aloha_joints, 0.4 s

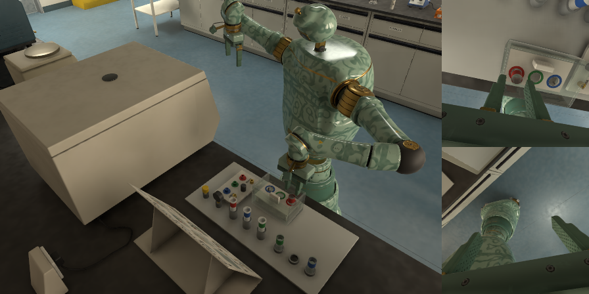R joints 128 58 -79 122 -111 144 -165, 328 -248 361, 0 0 -100, 0 -100 0, 110. L joints 114 81 -107 127 126 -107 105, 367 359 148, 0 0 -100, 42 -91 0, 30. Torso joints 320. Base. Camera 850 1004 990, -26 -72 -64, -93 36 -3
[1.995, 1.412, -1.860, 2.216, 2.200, -1.865, 1.829, 0.27, 2.240, 1.017, -1.371, 2.137, -1.945, 2.519, -2.871, 1.00, 0.320, 0.000, 0.000, 0.000]

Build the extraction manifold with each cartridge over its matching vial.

[1.940, 1.350, -1.822, 1.856, 2.205, -1.860, 1.527, 0.36, 2.240, 1.017, -1.371, 2.137, -1.945, 2.519, -2.872, 1.00, 0.320, 0.000, 0.000, 0.000]
